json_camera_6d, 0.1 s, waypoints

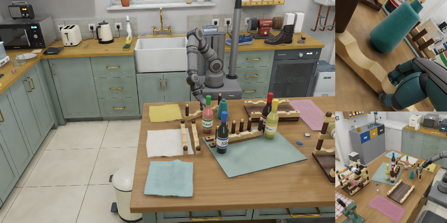R 228 3 1724, 3 85 52, 51 43 -74, 18, tips 13 25 104, 20 55 105, 5 55 104. Base. Camera 908, -4 -86 -51
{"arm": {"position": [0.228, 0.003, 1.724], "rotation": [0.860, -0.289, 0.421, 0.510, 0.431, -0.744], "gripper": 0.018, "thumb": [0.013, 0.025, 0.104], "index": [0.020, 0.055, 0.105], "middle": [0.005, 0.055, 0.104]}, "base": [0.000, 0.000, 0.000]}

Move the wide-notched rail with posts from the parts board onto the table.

{"arm": {"position": [0.228, 0.008, 1.727], "rotation": [0.861, -0.286, 0.421, 0.508, 0.432, -0.745], "gripper": 0.004, "thumb": [0.014, 0.038, 0.100], "index": [0.019, 0.049, 0.103], "middle": [0.005, 0.049, 0.103]}, "base": [0.000, 0.001, 0.000]}
